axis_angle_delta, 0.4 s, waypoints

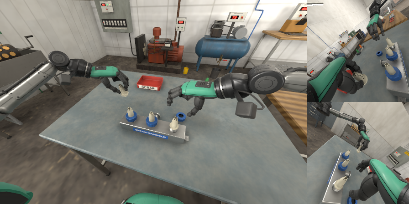R 416 -48 155, 11 26 -96, 38 88 28, 66, tips 15 7 124, 24 88 125, 7 88 125, -10 39 64, -22 40 59. L 504 206 156, 16 -33 -93, -42 83 -36, 17, tips 15 -29 124, 23 -61 125, 6 -61 125, -10 -43 56, -22 -42 51. Base. Head 7 35. Camera 146 12 431, 72 11 -68, 13 -99 -2

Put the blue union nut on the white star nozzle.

right position: 5.0 -2.0 -1.5; rotation: -0.54 0.10 0.83 17.5; gripper: 6.8; thumb: 0.0 -0.1 0.0; index: 0.0 0.1 0.0; middle: 0.0 0.1 0.0; ring: 0.0 0.1 0.2; little: 0.0 0.0 0.0
left position: 0.0 -0.1 0.0; rotation: -0.11 0.95 -0.29 0.1; gripper: 0.3; thumb: 0.1 -1.0 -0.2; index: -0.1 0.6 -0.2; middle: 0.1 0.3 -0.1; ring: 0.0 0.0 0.0; little: 0.1 0.0 0.0
base: 0.0 0.0 0.0
